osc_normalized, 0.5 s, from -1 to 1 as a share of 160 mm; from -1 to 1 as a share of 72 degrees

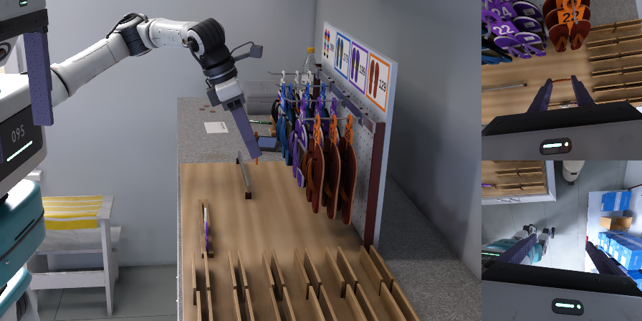R 312 -311 1345, 0 0 -100, 0 -100 0, 128. L 550 253 1136, 38 7 -92, 21 -98 1, 49. Base. Camera 643 -953 1572, -9 93 -36, 99 10 1

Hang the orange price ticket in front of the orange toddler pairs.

[0.000, 0.000, 0.000, 0.000, 0.000, 0.000, -1.00, 0.341, -0.141, 0.344, 0.000, 0.000, 0.000, 0.29, 0.000, 0.000, 0.000]
